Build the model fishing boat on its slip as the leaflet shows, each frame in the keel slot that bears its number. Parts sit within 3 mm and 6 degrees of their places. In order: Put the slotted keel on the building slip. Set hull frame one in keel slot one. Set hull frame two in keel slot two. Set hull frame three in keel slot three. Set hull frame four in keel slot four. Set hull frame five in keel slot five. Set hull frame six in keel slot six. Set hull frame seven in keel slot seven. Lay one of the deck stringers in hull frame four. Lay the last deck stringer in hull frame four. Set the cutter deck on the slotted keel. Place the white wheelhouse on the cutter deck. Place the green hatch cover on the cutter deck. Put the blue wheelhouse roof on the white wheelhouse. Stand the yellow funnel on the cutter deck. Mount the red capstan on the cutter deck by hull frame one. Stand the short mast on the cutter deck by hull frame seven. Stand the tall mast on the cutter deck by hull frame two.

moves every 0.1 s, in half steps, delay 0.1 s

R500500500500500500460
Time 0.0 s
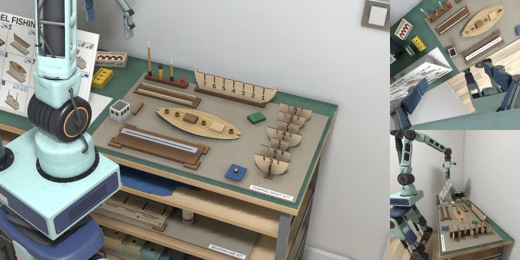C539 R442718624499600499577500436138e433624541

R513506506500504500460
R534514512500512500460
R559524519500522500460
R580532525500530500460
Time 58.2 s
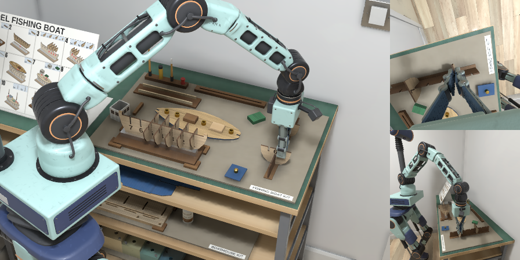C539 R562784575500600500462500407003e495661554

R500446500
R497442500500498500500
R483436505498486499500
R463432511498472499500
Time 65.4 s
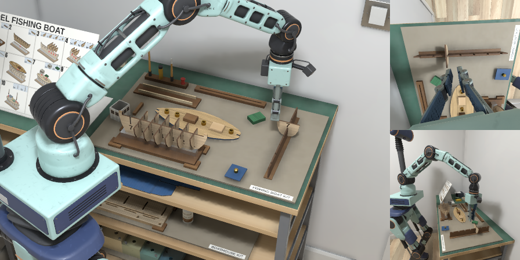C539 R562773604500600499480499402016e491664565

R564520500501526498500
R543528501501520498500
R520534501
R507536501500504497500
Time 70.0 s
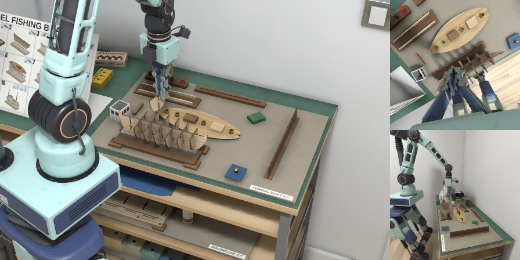C539 R475758606501600500578499437003e447628548

R408504503500464503500
R426520503500470503500
R456536501500478503500
R479536501500486503500
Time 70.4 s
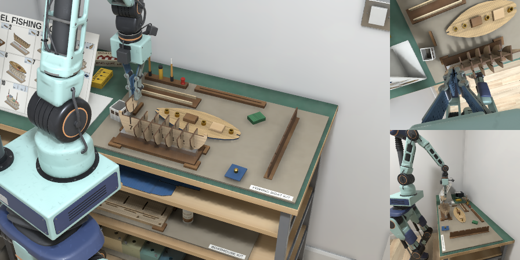C539 R458760606500600500591500458003e441626547

hold
hold
hold
hold
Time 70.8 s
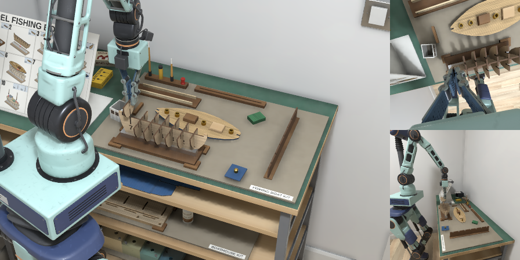C539 R456763606499600500592501462003e443627549

R502506501
R503510502498500499500
R503518502
R502526501
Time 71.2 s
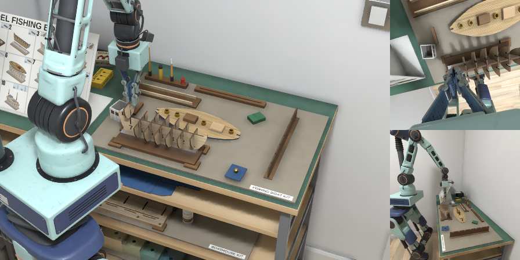C539 R457765607500600499592500462003e443628550

R500536500
R500540500
R500538500
R500534500
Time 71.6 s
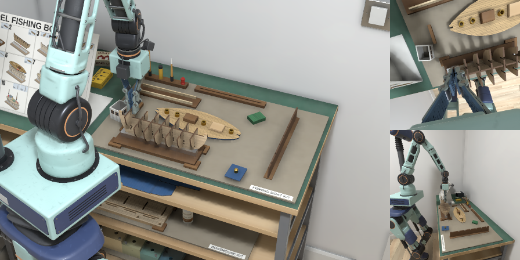C539 R457773606500600499592500462003e447630556

R500528500
R500520500
R500510500
hold
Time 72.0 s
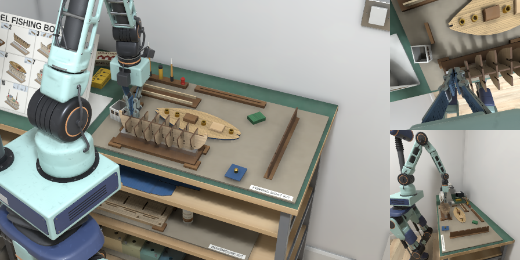C539 R457778606500600499592500462003e449633561

hold
hold
R500504500501500498510
R500504500501500498507
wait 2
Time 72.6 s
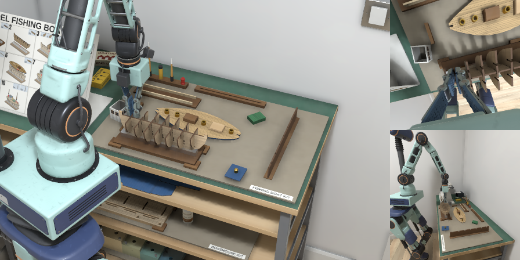C539 R457778607500600499592499462013e449633561

R498486499
R500462500
R503450505500492500500
R510456516500476500500
